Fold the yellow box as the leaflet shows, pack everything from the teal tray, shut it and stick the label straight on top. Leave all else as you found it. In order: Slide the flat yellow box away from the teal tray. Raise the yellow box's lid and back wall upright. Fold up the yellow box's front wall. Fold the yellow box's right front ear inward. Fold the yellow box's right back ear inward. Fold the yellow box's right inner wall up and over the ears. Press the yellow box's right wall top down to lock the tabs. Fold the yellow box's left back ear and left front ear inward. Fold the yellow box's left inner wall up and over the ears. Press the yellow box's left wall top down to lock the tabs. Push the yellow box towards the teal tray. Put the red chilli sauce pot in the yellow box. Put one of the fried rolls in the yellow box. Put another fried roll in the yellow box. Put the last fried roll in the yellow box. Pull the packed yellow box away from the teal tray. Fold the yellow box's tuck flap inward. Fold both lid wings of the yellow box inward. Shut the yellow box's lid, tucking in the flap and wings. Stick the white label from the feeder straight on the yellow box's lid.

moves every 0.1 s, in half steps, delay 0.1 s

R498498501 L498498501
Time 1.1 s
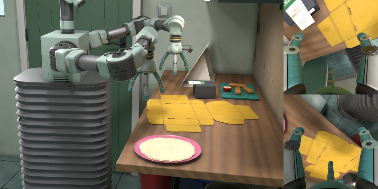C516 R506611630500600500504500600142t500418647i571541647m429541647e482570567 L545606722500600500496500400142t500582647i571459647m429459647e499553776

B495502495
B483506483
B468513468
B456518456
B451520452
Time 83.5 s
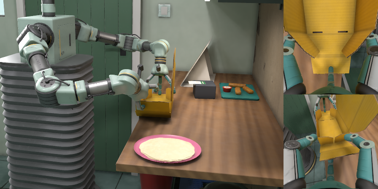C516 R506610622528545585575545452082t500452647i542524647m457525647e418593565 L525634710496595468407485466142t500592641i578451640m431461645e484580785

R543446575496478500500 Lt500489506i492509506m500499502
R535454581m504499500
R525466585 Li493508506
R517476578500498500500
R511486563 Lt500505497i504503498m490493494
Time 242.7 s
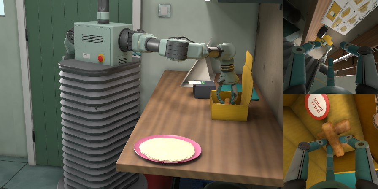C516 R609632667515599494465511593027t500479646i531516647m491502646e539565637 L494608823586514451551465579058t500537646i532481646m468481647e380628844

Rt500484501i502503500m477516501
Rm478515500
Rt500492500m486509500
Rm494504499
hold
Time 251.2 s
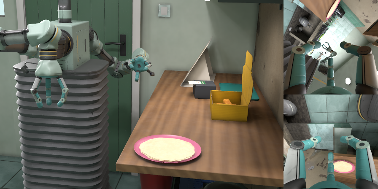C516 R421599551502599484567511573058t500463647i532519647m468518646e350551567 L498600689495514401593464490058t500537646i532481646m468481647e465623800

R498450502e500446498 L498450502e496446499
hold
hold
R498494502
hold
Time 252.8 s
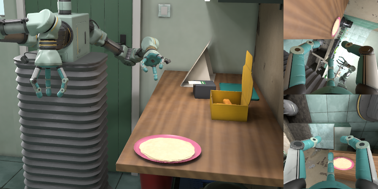C516 R421591551502599484567511573058t500463647i532519647m468518646e350541567 L519600681509546411570434473066t500541646i535479646m464480647e486601792

L615534458554498427500
L617536458556498429500
L619536455556498431500
L623538457557498439500
L627538458557498447500
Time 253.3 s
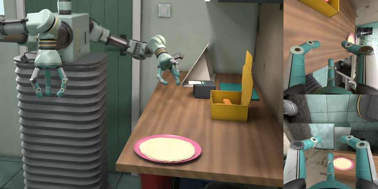C516 R421591551502599484567511573058t500463647i532519647m468518646e350541567 L543608673536564432535423446066t500541646i535479646m464480647e500589777

L634536463557498463500
L637536467555496477500
L631532472549494492500
L620528476543492504500
L608524481538492508500
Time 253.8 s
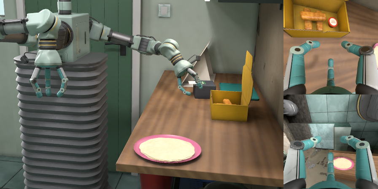C516 R421591551502599484567511573058t500463647i532519647m468518646e350541568 L569616666553574458518442421066t500541646i535479646m464480647e509579755

L595520483532492511500
L571516489526494508500
L542508494515496506500
hold
L502500502502498502500
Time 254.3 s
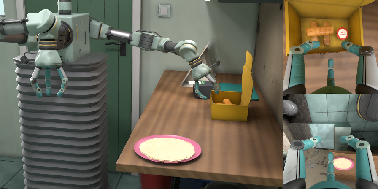C516 R421591551502599484567511573058t500463647i532519647m468518646e350541568 L587621663550583477524461411066t500541646i535479646m464480647e510570729

hold
hold
hold
hold
hold
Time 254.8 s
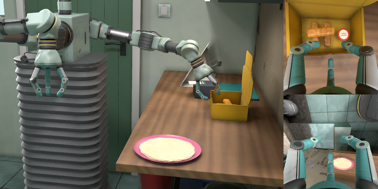C516 R421591551502599484567511573058t500463647i532519647m468518646e350541568 L588621663550584479525462411066t500541646i535479646m464480647e509569727

L496518503
L496540503
L494558501
L494558501
L488540502
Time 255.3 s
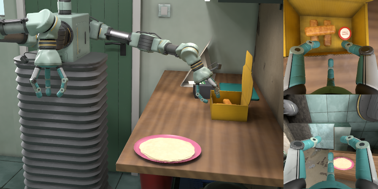C516 R421591551502599484567511573058t500463647i532519647m468518646e350541568 L588626663550584479526462411066t500541646i535479646m464480647e509572726

R501496504500498498500 L484522504500500500500
R520492511500488490500 L471506509500500502500
R544488522503474479500 L459500510499500506500
R578484535505456467500 L437496512500502510500
R602480545505444457500 L422496516498502512500
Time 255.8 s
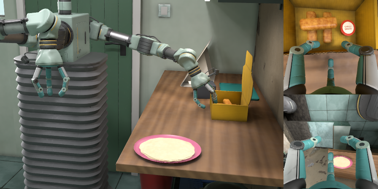C516 R423591552506599484564508576058t500463647i532519647m468518646e350543567 L585631664549584479526463411066t500541646i535479646m464480647e508575729

R619476551506434448500 L405494517498502514500
R626474554508430444500 L398494520496502517500
R630474555507428442500e542566471 L394494520497502519500e503508560
R632474555507428442500e552564468 L394494520497504519500
R632476555507428442500 L394494520497504519500
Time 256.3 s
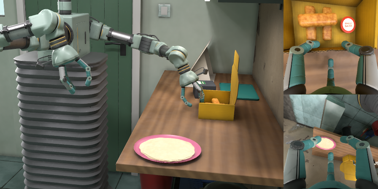C516 R446587561540592499528489596058t500463647i532519647m468518646e355553563 L568631666541588477528464411066t500541646i536479646m464480647e510575742

R634476554507430442500 L396494518497504517500
R634476556509430442500 L396494518497502519500
R635476560509430442500 L396494520499502518500
R633478564508430444500 L396494520499502518500
R634480568508432444500 L396494520499504518500
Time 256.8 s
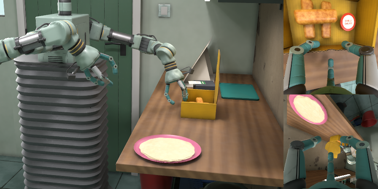C516 R473582573565570529475483595058t500463647i532519647m468518646e367561557 L548631669530592475531465411066t500541646i536479646m464480647e510577752

R633482573506436446500 L396494520499504518500
R629486577508438448500 L396494518499504518500
R628488584507440450500 L396494518499502518500
R625488588507442452500e663446483 L396494520499502518500
R622490595505446455500e675444493 L404496519499502518500i499500501
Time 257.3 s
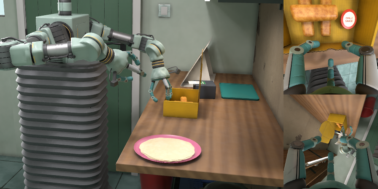C516 R498579588564545562432495574058t500463647i532519647m468518646e390557549 L528630673519594473532468411066t500541646i536479646m464480647e509578758

R620490599505448457500e685452506 L416496517498502516500
R617492603505450457500e687472520 L441496511
R615492606505450457500e692492535 L467494507t500496500i496502500m504502500
R613492606506450459500 L500478502499500504500t500490500i494503499m509505500
R609492605506452461500 L522458499496502503500t500490500m505503500
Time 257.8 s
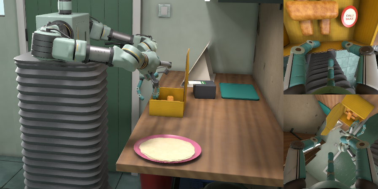C516 R521577606547526584412515545058t500463647i532519647m468518646e424549550 L513630675510596473534471411065t500540646i535480647m465480647e508579761

R595492595507458465500 L531428503493504505500t500502500i494503499m505503500
R577492579506466471500 L532406513486510504500t500507500i495503500m503502500
R548492551 L538410549474524502500t500499500i499501500m502501500e486484579
R523494529502490490500 L549430583461542496500t500483496i487508495m514508494
L558456616452556491500t500497500i499501500m501501500
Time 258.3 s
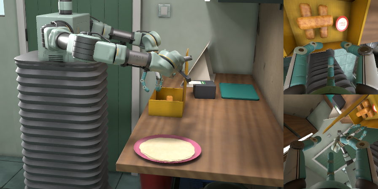C516 R539576623527515595408534521058t500463647i532519647m468518646e453553562 L518618676506594467531467411052t500538647i528484647m472484647e509573765

L562474628450562488500t500498499i496502499m504502499
L558484616453556487500t500504502i504497503m494497503
L547490594462544488500i503498501
L531492560474528490500
L515496532487516494500
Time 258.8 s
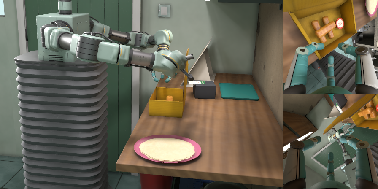C516 R540575625526514596409535520058t500463647i532519647m468518646e455554563 L529612697494580440497440420043t500531646i525485646m475486646e497578792

L504496512
hold
L498498502500500500500
hold
R499496506 L498502500
R503500522 L500520498500502500500
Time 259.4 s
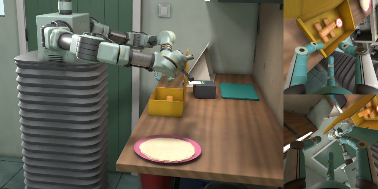C516 R540576625526514596409535520058t500463647i532519647m468518646e455554563 L531611701492577436490436424045t500531647i526485646m474485647e495578795

R508502541 L503542493500506500500
R512506563500502500500 L503554495
R516508576 L503552495
R517508584500504500500e534502523 L500536500
R517508584 L498520500
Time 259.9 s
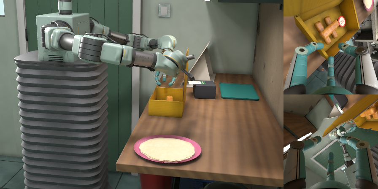C516 R542577632527514595409535520058t500463647i532519647m468518646e457554565 L532618700490577436489436424045t500531647i527485646m474485647e495582793

R516508578 Lm500498500
R515508569500504498500 Li500497501m500496500
R509508547498504486500 Li500496502
R502510528496508472500 Li500495502m500494501
R496514513491510453500 Li501494502
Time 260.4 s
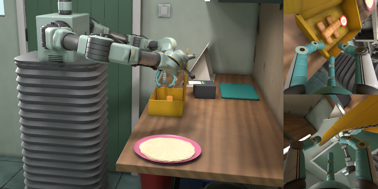C516 R545578646529513595410536522058t500463647i532519647m468518646e463555569 L532620700491576436488436424043t500531647i526488645m473489646e495583793

R489518508488514435500 Lm501493501
R484520504480516424500 Li502493502m501492501
R481522505473518419500 Li502492502m501492501
R477520506467520420500 Lm501491501
R475520508465522418500 L496508501i502492503m501491501
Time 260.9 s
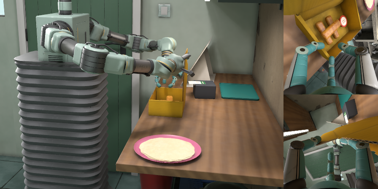C516 R544582648541508591433570524058t500463647i532519647m468518646e457565565 L532620700491576436488436424043t500531647i526487646m473488646e495583793

R473528508467522418500i502499500 Li502492503m501491501
R475538508471520415500 Li502492503m501490501
R479552509475518417500t500503499i509496500 Li502491502
R485564506480518420500t500505499i511496501
R492578503485520440500i513497501
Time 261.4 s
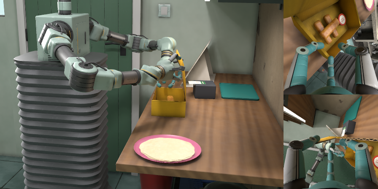C516 R539587650555500583482598512057t500459647i524521645m468518646e447582564 L532619699491576436488435425043t500531647i526486647m475486646e495583793

R500586500492520461500t500504499i505496501m501499500e461618548 Lm498491502
R510584500500516490500t500508498i494495498m507496498e478582542 Li502491501m497491502
R516570502510510511500t500515496i483492495m515492495e495550533
R515548504513504516500t500525494i474487490m523487491e503528522
R510528502t500528492i475487488m523487489e506512513 Lm496491502
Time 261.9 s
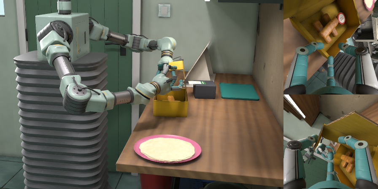C516 R540601650563489577509599507052t500456647i525513645m474515645e441602571 L532619699491576436488435425044t500531647i526485647m476485646e495582793

Rt500503500i514509504m487507504e505506505
Rt500494503 Lm495490503
Rt500487504
Rt500494502i512507503 Lm495490503
Rt500497501 Li503490501m494490503
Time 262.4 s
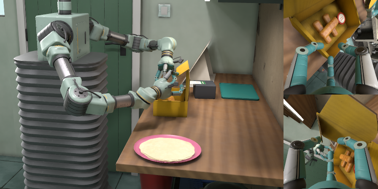C516 R541604649564489576503599511052t500462647i528516646m472516646e441604572 L532619699491576436488435425044t500531647i526485647m475485646e495582793

Rt500500501
Rt500502499
Rt500504499 Lm493490503
R501492504498496498500t500505498
R503472504494486489500t500506499 Lm492490503
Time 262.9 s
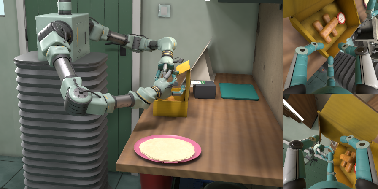C516 R541604650564489576503599512061t500458647i532519647m468518646e441604572 L532619699490576436488435425044t500531647i526485646m475485646e495582793

R502446502492476485500t500506499
R501420494492470499500t500505499
R492412473492472513500t500504499 Lm491490503
R471426440495480519500
R456446412493488517500t500500501i495497500m505498500 L496504503t500495500i497498501m500498502
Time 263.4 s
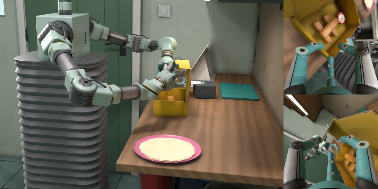C516 R541593648552492585503600508057t500464646i532519647m468518646e447594569 L532619699490576436488435425044t500531647i526485646m475485646e495582793

R457462401479494523500t500500501 L497482505t500494498i494503498m506503498
R474466409462496532500t500509498i488493497m512494497 L496454511t500485494i481510492m519510492
R502468431446496543500t500501500i499500500m500500501e514358470 L500418528500496500500t500476489i469518482m531518482
R523472452437496550500t500505500i496498500m503498500e546360495 L502390550500492500500t500478490i473516483m527516483
R538474470432498555500t500502501i498499501m501499501e576364521 L505376570500488500500t500510505i512494507m488493507
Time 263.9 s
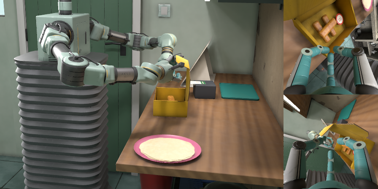C516 R536587632546518587484598489043t500469646i525514646m475515646e441573558 L532613701491577437489436424000t500511639i506497637m494497637e495580794

R547476479428498558500e598364546 L512374577502484502500t500516508e491454532
R550476482426498558500t500505500m503498500 L529378572505474507500i516489509m483489509e496430527
R554476484424498558500t500511496i487492494m513492494 L554390561512462514500m492495503
R559480491426498556500t500501500i500500501m500500501 L585414542520448523500
R562484507433498551500t500504499i495497499m505497499 L606438518527438530500
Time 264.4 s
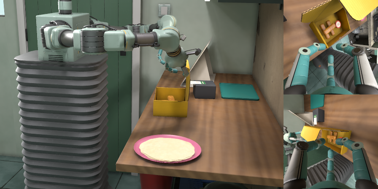C516 R544585627527569567452570448026t500478645i517510644m482510644e458547565 L538590715498579438504438421034t500525647i521488647m479488646e494567801

R561494529451500536500t500496502i506503503m494503503 L618462492527436532500
R551502543471500521500i504502501 L615478472527442528500
R532506538 L590494454519460519500
L561504448
L530506457
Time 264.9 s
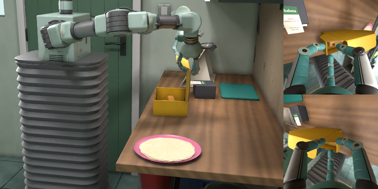C516 R555585631511588546440543432034t500475646i522512646m478512646e477533588 L559585712502587451543456421035t500525647i522487647m479487646e504554786

hold
hold
hold
hold
hold
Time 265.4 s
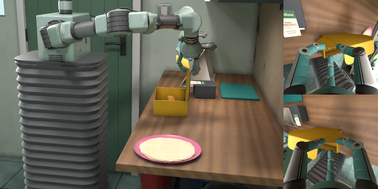C516 R555586632511588546441543432035t500475646i522513646m478512646e478533589 L562586708502588453545457422035t500525647i522487647m479487646e507553779

hold
hold
R494500499 L496496499
R493500497
hold
R496498499
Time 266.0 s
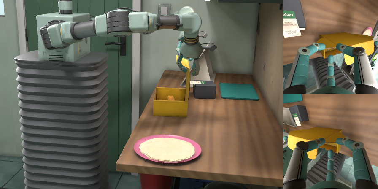C516 R554586632511588546441543432035t500475646i522513646m478512646e478534589 L562586708502588453545457422035t500525647i522487647m479487646e507553779

hold
hold
R496516501500498500500t500501500i499499500m501500500 L498516498t500499500i499501500
R496536501t500505499i494497498m506497498 L498536498500504498500
R496552501500496498500t500502499i497498499m503499499 L498554498
R496556501500496498500t500507498i491495497m509495497 L498556500500506498500t500496500i496502500m503502500
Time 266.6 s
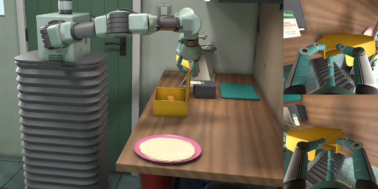C516 R554589631511588546441543432030t500477646i520511646m480511646e478535588 L562589708502588453544457421033t500525647i521488647m479487646e507554779

R496540501t500503501i498499501m502499501 L496540501t500495500i495503500m504502500
R494522501t500502501 Lt500495500i495503500m504502500
Rt500502502i499500502m501500502 Lt500495500i495503500m504502500
Rt500504501i498499501m502499501 Lt500495500i495503500m504503500
Ri496498500m504498500 Lt500495500i495503500m504503500
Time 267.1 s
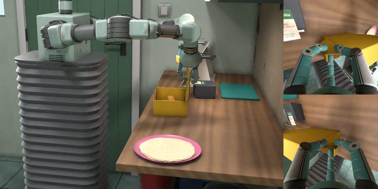C516 R554595631511588546443544431021t500481647i516509646m484510646e479539587 L562595708502588453542456420021t500518647i516491647m483490647e507558780

Rt500506500i496497500m504497500 Lt500495500i495503500m504503500
Rt500506500i496497500m504497500 Lt500495500i495503500m504502500
Rt500506499i496498500m504497500 Lt500495500i495503500m504502500
Rt500506500i496498500m504498500 Lt500495500i494503499m505502500
Rt500506500i495498500m505498500 Lt500495500i494503499m505503500
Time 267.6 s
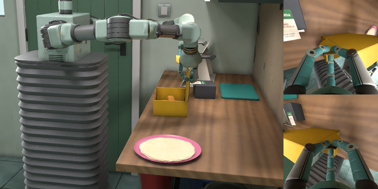C516 R554595631511588546443544431008t500489647i511506647m489506647e478539587 L562595708502588453542456420007t500511647i509495647m488493647e507558780

Rt500500499i496497500m501500500 Lt500494500m501500500
Rt500499499i495497500 Lt500494497i492505495m508505495
Rt500505498i496498498m506496497 Lt500484489i479512483m522513484
Rt500517492i483491488m519488487 Lt500475481i469518470m532519472
Rt500527484i472485475m531482475 Lt500474480i467519468m533519470
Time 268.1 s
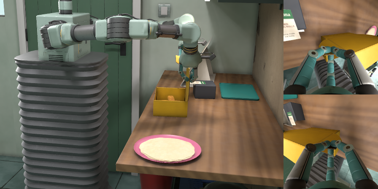C516 R554595631511588546443544431003t500492647i507503647m490506647e478539587 L562595708502588453542456420000t500506646i505497646m491495646e507558779

Rt500529479i467482468m536480467 Lt500474481m533519470
Rm535480468
Rt500527480 L496496501
R494498499i469482470 L494496501
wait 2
R494496501
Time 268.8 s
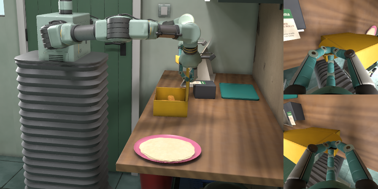C516 R554596632511588546443543431000t500495646i505503646m492505646e478539587 L561595708502588453542456420000t500506645i505497646m491495646e507558780

L494496503
hold
hold
R494498499500502500500 L494496501500498500500
R488498502502514502500 L490496500498486502500
R480498503505532505500 L482496501497468507500
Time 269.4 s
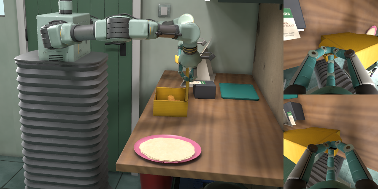C516 R554595632511588546442543431000t500495646i505503646m492505646e478539587 L561595708502588453542456421000t500506645i505497646m491495646e506558780

R471498507507556509500 L471498498494444511500
R461496510510576513500 L461498498492424515500
R458498517514588514500m533480469 L454498491488410516500
R457498525518594513500e455480458 L453496485484404517500
R462498532522594511500e463478469 L456496476482404515500m531520471
